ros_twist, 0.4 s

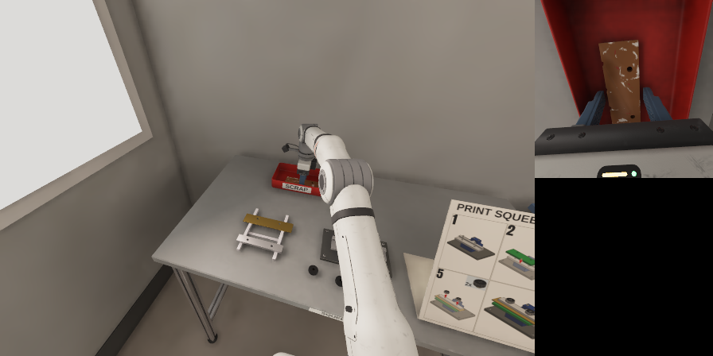R 754 189 21, -1 0 -100, 100 -6 -1, 58. Camera 8 170 590, 78 18 -60, 23 -97 0

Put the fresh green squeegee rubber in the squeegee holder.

twist: {linear: {x: 0.001, y: 0.000, z: 0.054}, angular: {x: 0.00, y: 0.00, z: 0.00}}
gripper: {position: 0.066}
